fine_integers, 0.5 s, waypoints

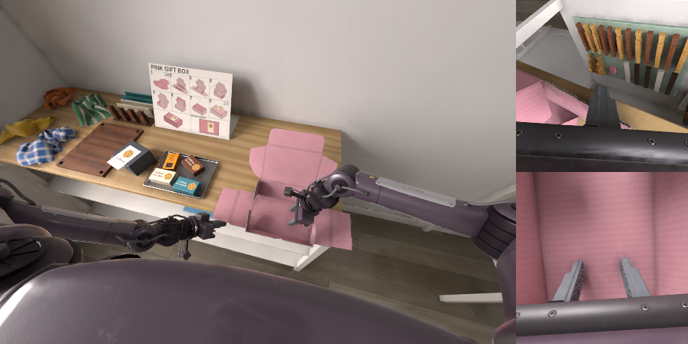R 412 -55 877, 0 31 -95, 100 0 0, 46. L 339 201 851, 49 -54 -68, 32 84 -44, 0. Base. Head 12 55. Camera 121 16 1553, 56 12 -82, 21 -98 0
41236,-5486,87718,-20524,-20529,-3274,4573,33888,20078,85124,2333,24290,-7168,0,0,0,0,2095,9588

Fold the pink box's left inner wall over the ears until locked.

41125,-5564,86785,-20506,-20551,-3214,4573,35004,19546,90476,2365,24349,-7089,46,2,6,-2,2098,9589
